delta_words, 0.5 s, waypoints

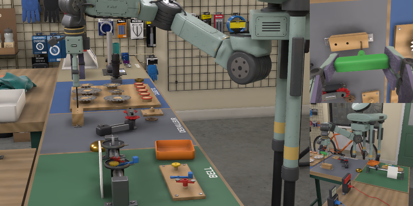R -260 310 1672, 0 99 11, -6 -11 99, 74. Base. Camera 452, 0 23 97, 100 1 0

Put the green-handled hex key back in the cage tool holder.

R down 5 near 1 close 10 B500500500
